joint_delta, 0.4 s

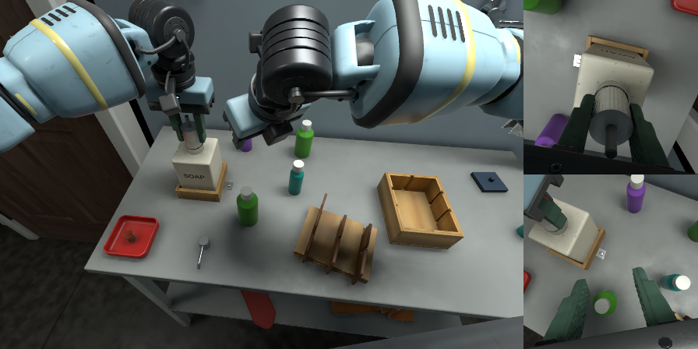R joints 121 28 -86 110 -111 80 61, 535 -42 218, 46 18 -87, 39 -92 1, 46. L joints 116 12 -84 62 -94 94 -145, 617 77 164, 0 0 -100, 25 97 0, 34. Torso joints 403. Base. Head -8 50. Camera 192 -11 523, 64 -9 -77, -14 -99 0

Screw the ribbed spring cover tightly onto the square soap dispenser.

L501499498499502499359515 B500500500
